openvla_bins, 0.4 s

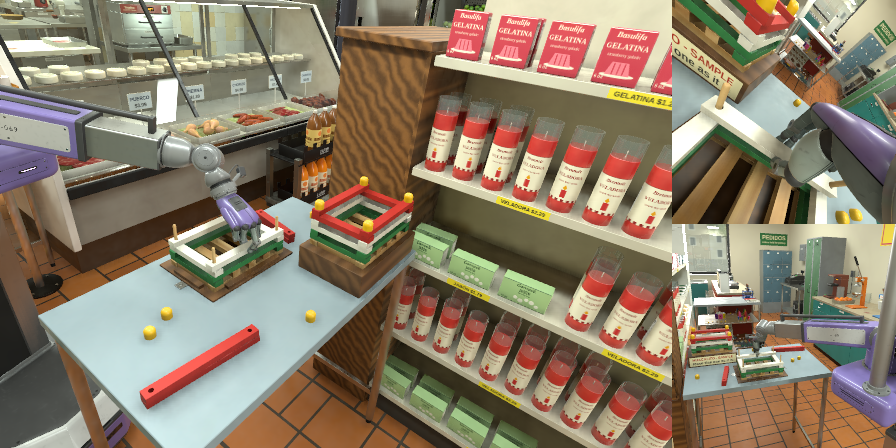R -224 52 1010, -8 86 50, 80 36 -49, 19, tips 15 31 122, 23 64 123, 6 65 122, -8 29 64, -17 31 56. Base. Camera 656, 9 -86 -50

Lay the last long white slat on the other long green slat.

128 129 129 128 128 128 58 126 115 132 129 136 130 128 135 130 128 127 129 128 128 128 128 128 128
